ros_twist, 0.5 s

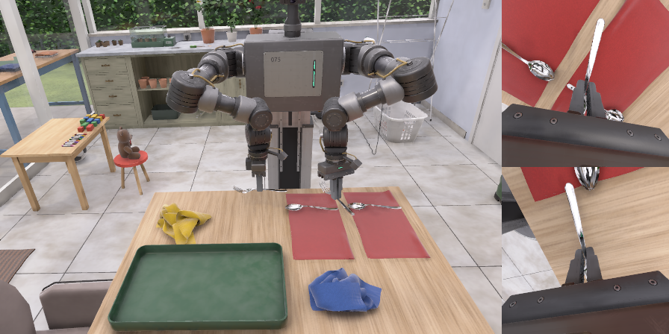R 372 -125 83, 0 0 -100, 100 2 0, 6. L 441 135 92, 13 6 -99, 42 -91 0, 6. Base. Camera 1459 -66 756, -88 -7 -48, -6 100 -4

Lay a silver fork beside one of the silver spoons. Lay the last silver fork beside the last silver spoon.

right_twist: {linear: {x: 0.013, y: 0.091, z: -0.002}, angular: {x: 0.00, y: 0.00, z: 0.00}}
right_gripper: {position: 0.005}
left_twist: {linear: {x: -0.022, y: 0.079, z: -0.004}, angular: {x: -0.01, y: 0.00, z: 0.58}}
left_gripper: {position: 0.005}
cmd_vel: {linear: {x: 0.000, y: 0.000}, angular: {z: 0.000}}
